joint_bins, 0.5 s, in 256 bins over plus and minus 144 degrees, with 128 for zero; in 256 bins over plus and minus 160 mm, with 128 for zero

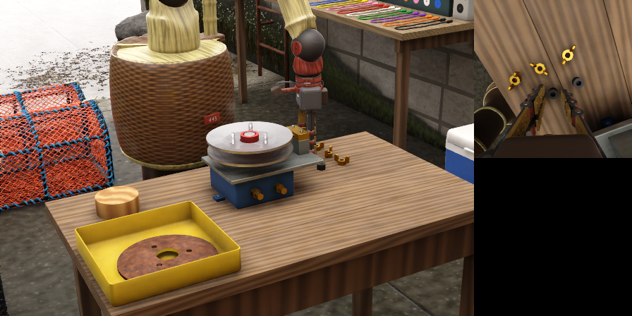R joints 1 39 18 96 0 26 -54, 612 -5 30, 1 0 -100, 80 -60 0, 34. Torso joints 265. Base. Camera 1846 -1271 727, -71 59 -37, 65 76 -4

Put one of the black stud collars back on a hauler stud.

128 129 128 128 128 128 128 0 128 128 128 128
